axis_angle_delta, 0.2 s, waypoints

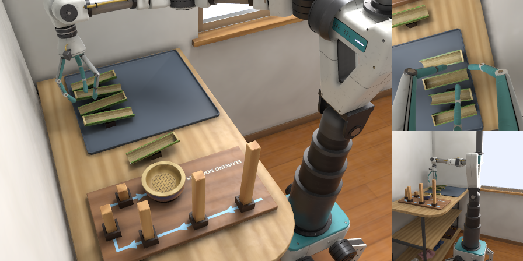R 674 -458 892, 0 24 -97, 72 -68 -17, 64, tips 0 -38 199, 33 19 200, -33 19 199. Base. Camera 731 590 1726, -28 -64 -71, -92 40 0

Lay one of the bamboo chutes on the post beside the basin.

position: 0.1 -4.2 -0.7; rotation: -0.66 0.15 -0.74 12.8; gripper: 6.4; index: 0.0 0.0 0.0; middle: 0.0 0.0 0.0
base: 0.0 0.0 0.0
